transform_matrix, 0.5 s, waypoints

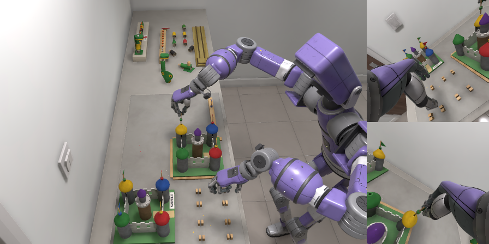R 614 -260 1054, 5 -3 -100, 96 -29 6, 0, tips 15 39 125, 24 51 126, 7 53 126, -10 41 61. L 540 143 1019, 0 0 -100, -96 29 0, 63, tips 15 -8 124, 23 -86 125, 6 -86 125, -10 -40 66. Base. Camera 820 735 1976, -15 -70 -69, -97 23 -2
right matrix: 0.288 0.956 0.052 0.614 0.958 -0.287 -0.027 -0.260 -0.011 0.057 -0.998 1.054; gripper: 0.000; thumb: 0.015 0.039 0.125; index: 0.024 0.051 0.126; middle: 0.007 0.053 0.126; ring: -0.010 0.041 0.061
left matrix: -0.292 -0.957 -0.002 0.540 -0.957 0.292 -0.001 0.143 0.002 0.001 -1.000 1.019; gripper: 0.063; thumb: 0.015 -0.008 0.124; index: 0.023 -0.086 0.125; middle: 0.006 -0.086 0.125; ring: -0.010 -0.040 0.066
base: 0.000 0.000 0.000

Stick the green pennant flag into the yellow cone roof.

right matrix: 0.284 0.957 0.055 0.614 0.959 -0.282 -0.032 -0.259 -0.015 0.062 -0.998 1.033; thumb: 0.016 0.046 0.123; index: 0.024 0.049 0.125; middle: 0.006 0.050 0.125
left gripper: 0.064; middle: 0.006 -0.085 0.125
